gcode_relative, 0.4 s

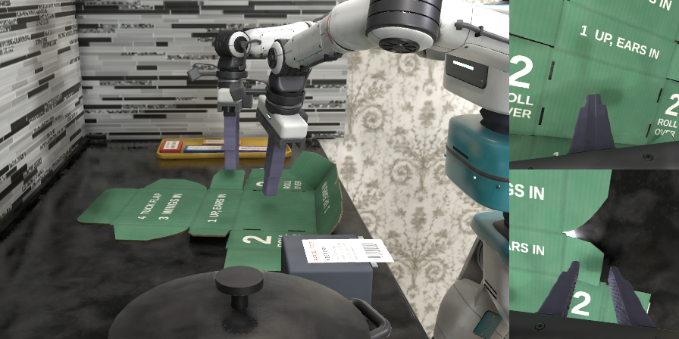R 562 -240 918, 1 8 -100, -11 -99 -9, 45. L 486 -14 930, 11 -23 -97, 29 -92 26, 0. Base. Camera 538 1078 1291, -2 -96 -28, -100 2 0

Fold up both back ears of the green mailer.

T1 G91 G1 X-0.5 Y-0.4 Z-0.4
T2 G91 G1 X74.9 Y79.0 Z-3.6 A5.9 B2.8 C-15.7 S46.9
